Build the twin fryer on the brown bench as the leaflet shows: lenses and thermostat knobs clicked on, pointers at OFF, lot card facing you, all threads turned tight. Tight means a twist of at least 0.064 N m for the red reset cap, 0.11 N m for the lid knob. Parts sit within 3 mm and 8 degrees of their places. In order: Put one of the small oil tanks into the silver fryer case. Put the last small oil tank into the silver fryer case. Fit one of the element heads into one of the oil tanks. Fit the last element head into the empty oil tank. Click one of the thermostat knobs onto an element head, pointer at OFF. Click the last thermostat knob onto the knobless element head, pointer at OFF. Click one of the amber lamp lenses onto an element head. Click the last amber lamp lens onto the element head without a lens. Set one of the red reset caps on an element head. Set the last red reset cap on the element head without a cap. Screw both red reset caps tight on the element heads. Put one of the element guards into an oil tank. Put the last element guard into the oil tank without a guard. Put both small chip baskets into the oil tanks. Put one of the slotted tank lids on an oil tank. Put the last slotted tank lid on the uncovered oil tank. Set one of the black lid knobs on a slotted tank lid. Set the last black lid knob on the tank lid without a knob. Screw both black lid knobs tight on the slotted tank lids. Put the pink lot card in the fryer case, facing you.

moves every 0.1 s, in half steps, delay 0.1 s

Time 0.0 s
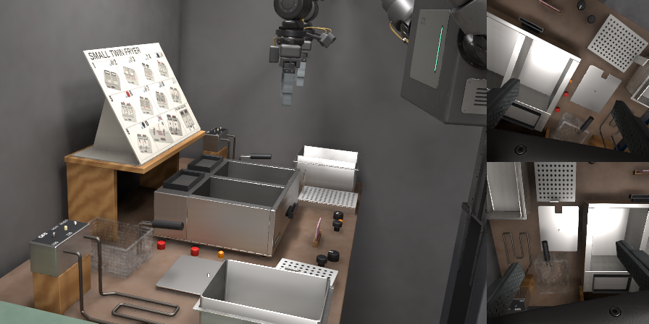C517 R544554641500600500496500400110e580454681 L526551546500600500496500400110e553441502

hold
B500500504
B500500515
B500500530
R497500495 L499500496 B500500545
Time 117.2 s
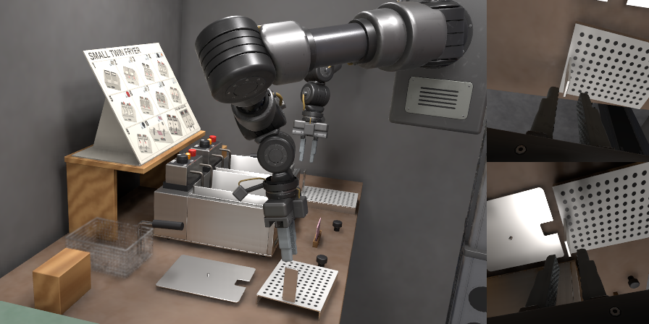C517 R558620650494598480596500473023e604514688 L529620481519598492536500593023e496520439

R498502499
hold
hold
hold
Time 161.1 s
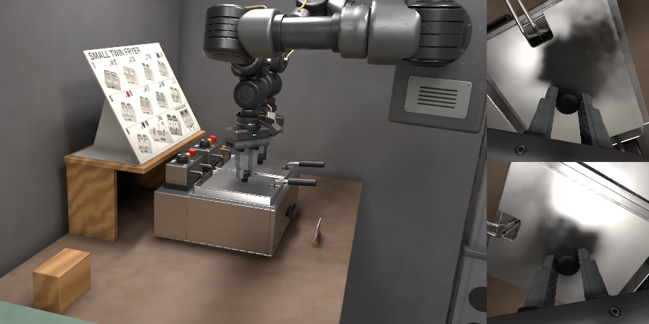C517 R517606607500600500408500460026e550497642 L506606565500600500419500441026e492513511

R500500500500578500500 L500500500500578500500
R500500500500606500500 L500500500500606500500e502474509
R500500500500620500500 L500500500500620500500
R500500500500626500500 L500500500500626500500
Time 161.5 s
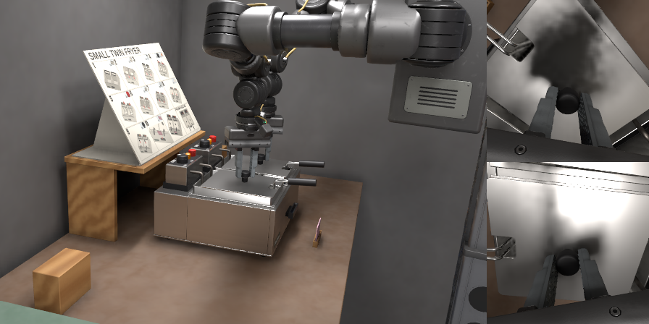C517 R517606607500600500400500503025e550500644 L506606565500600500402500481026e492511512

R500500500500628500500 L500500500500628500500e505470512
R500500500500628500500 L502500501500628500500
R502500499500628500500 L502500501500628500500
R502500501500630500500e507526511 L502500501500630500500
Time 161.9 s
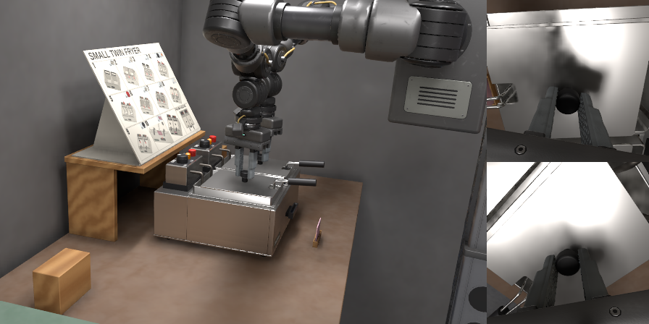C517 R517606607500600500436500577025e552506646 L506606565500600500421500561026e493505514

R502500501499628502500 L500500500500628500500e509468517
R500500500499628502500 L500500500499628502500
R501500498500628500500e506516506 L500500500499628502500
R501500498498630499500e498508499 L500500500499628502500
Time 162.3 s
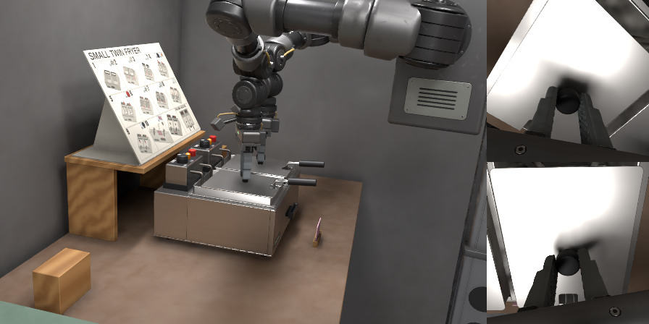C517 R517606607500600500527500596025e553512649 L506606565500600500505500600026e495498518

R501500498500628500500 L500500500500628500500e506486508
R500500500500628500500e500500500 L500500500500628500500
R500500500500628500500e501500502 L500500500500628500500e498504499
R500500500499630502500e500490500 L498500499500628500500
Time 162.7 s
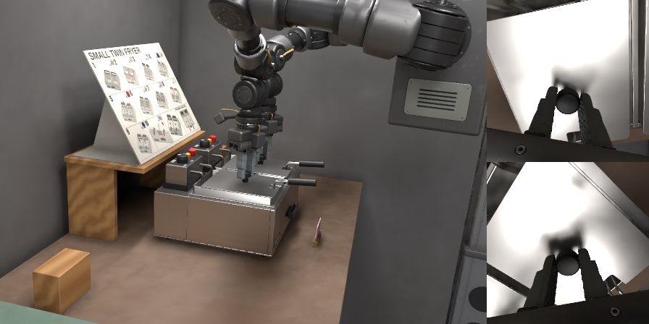C517 R517606607500600500591500542025e553512648 L506606565500600500579500561026e496495520

R502500499500630500500 L500500500500628500500e499506498
R501500498500628500500e499500502 L500500500500630500500e498506499
R500500500498628499500e503498503 L502500501500628500500e499504498
R500500500500628500500 L500500500500628500500e501500502
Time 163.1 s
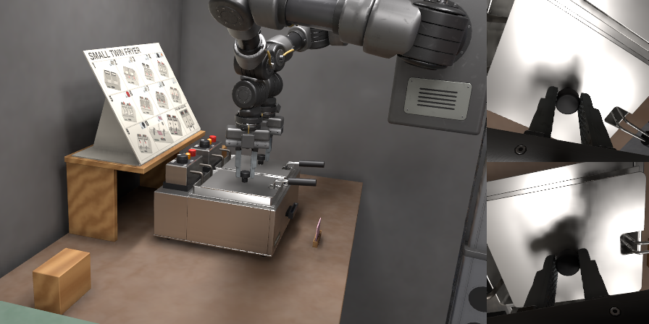C517 R517606607500600500591500458025e553512649 L506606565500600500598500480026e495496519

R502500501500628500500e500498500 L500500500500628500500e501498502
R502500501500630500500 L500500500500628500500e499504498
R500500500500624500500 L500500500500624500500e500500500
R501500498500610500500e503512503 L500500500500610500500
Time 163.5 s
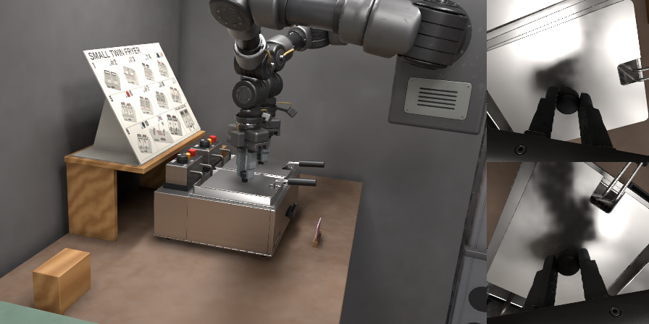C517 R518606607500600500527500404025e554514649 L506606565500600500549500413026e496496519

R500500500499584502500e498492499 L500500500500586500500
R502500501500546500500 L500500500500546500500
R502500501500518500500
R500500500 L500500500500502500500
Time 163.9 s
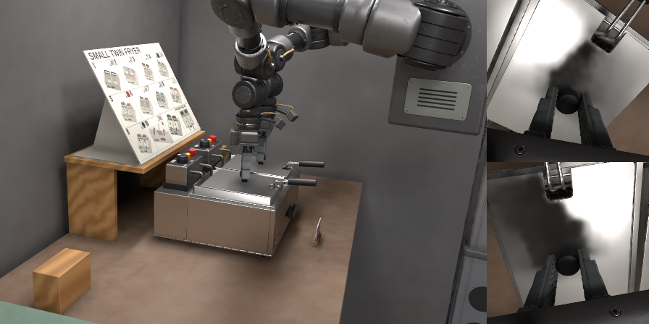C517 R518606607500600500480500402025e553513649 L506606565500600500503500400026e496494521

hold
R500500500500500500510 L500500500500500500510
R500500500500500500507 L500500500500500500507
hold
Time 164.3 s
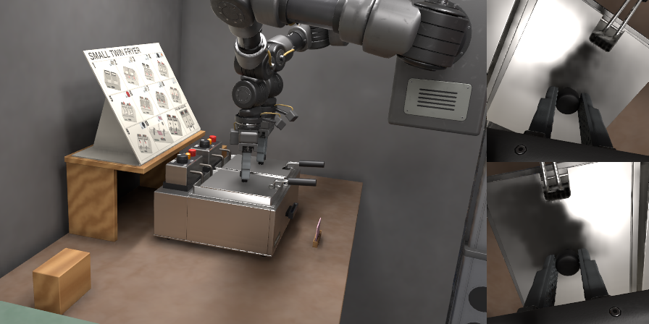C517 R518606607500600500479500402025e554513649 L506606565500600500503500400035e496494521

hold
R500500500500498500500 L500500500500498500500
R500500500500472500500 L500500500500474500500
R500500500500440500500 L500500500500440500500
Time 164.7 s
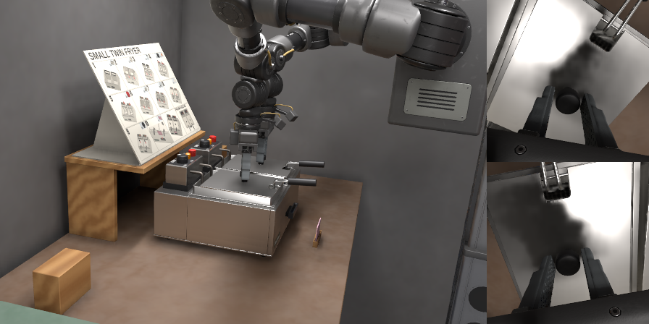C517 R518606607500600500480500402032e553513649 L506606565500600500504500400033e496495520

R500500500500406500500e495480494 L500500500500406500500
R501500498500386500500 L500500500500386500500
R501498498500374500500e490468491 L500500500500374500500
R501498498500372500500 L500500500499372502500
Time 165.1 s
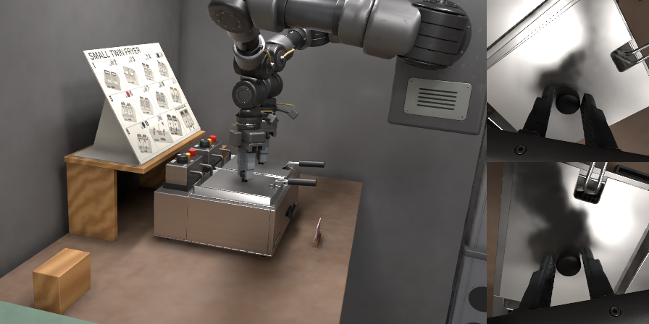C517 R518606607500600500542500409032e553509648 L506606565500600500562500422033e494500517

R500498500500370500500 L501500498499372502500
R500500500500372500500e493472488 L500500500500372500500
R500500500500370500500 L500500500500370500500
R501500498500372500500 L500500500500372500500
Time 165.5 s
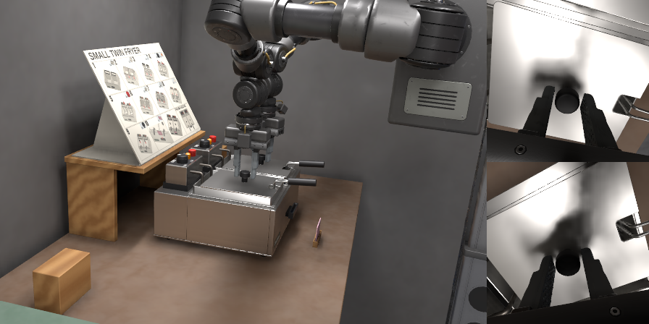C517 R518606607500600500593500463032e552504646 L506606565500600500599500486033e493504515

R500500500500372500500e494468486 L501500498500372500500
R502498501500372500500 L501500498500372500500
R502498501500372500500e497484491 L500500500499374502500e498524491
R501500498500374500500 L502500501500374500500e499512502
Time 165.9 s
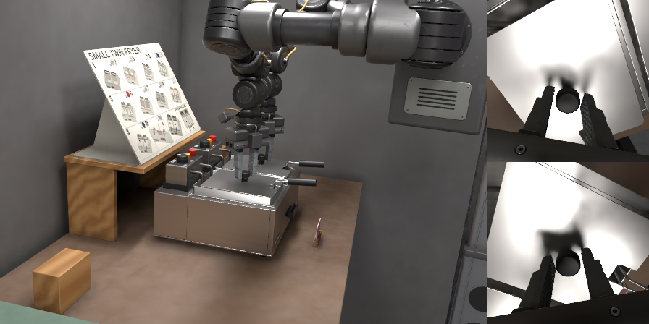C517 R518606607500600500588500547032e550498643 L506606565500600500575500566033e492510512

R500500500500372500500e501502502 L501500502500372500500e501500502
R500500500500372500500e500502500 L502500501500372500500
R502500501500372500500e502504507 L500500500500372500500e499498502
R500500500500370500500e500498500 L500500500500370500500
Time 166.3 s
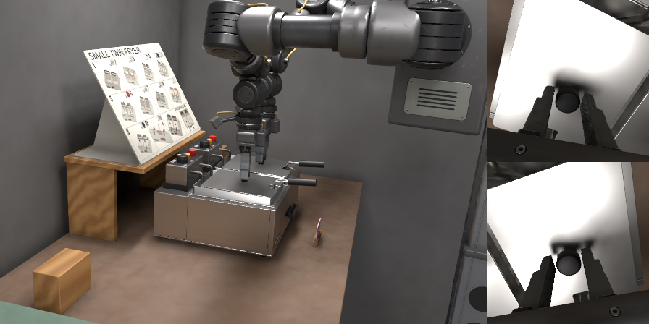C517 R518606607500600500513500599032e550498642 L506606565500600500490500599033e492512512

R500498500500370500500e501498502 L498498499500370500500e501492504
R500500500500372500500e500498500 L502500499500372500500e500500500
R500498500500372500500e501498502 L500498500500372500500e501494504
R502500501500370500500e501502502 L502500501500372500500e501500502
